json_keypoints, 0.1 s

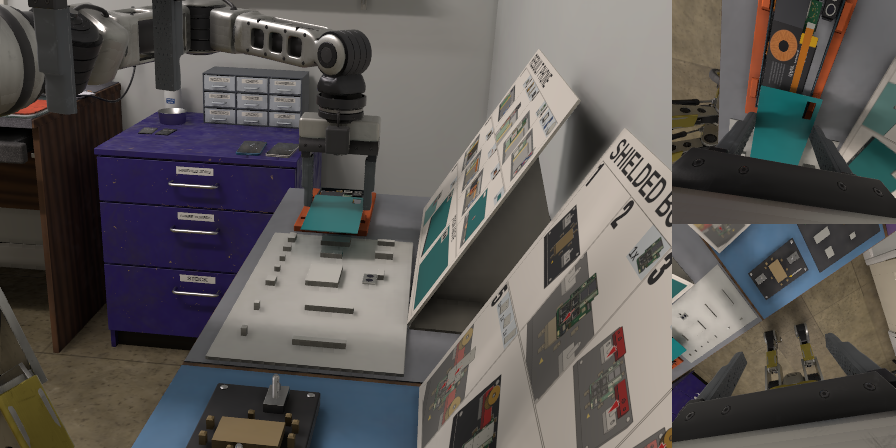R 384 -42 285, 0 0 -100, 0 -100 0, 110. L 331 462 47, 0 0 -100, 93 36 0, 75. Base. Camera 811 -517 394, -42 85 -33, 89 45 3
{"right": {"points": [383.7, -42.0, 405.2, 383.7, 23.1, 285.3, 383.6, -106.9, 285.2]}, "left": {"points": [330.5, 462.2, 167.4, 374.9, 478.7, 47.4, 286.4, 444.8, 47.4]}, "base": [0.0, 0.0, 0.000]}

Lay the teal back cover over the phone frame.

{"left": {"points": [310.4, 508.5, 167.4, 349.8, 523.7, 47.4, 270.6, 493.6, 47.4]}}
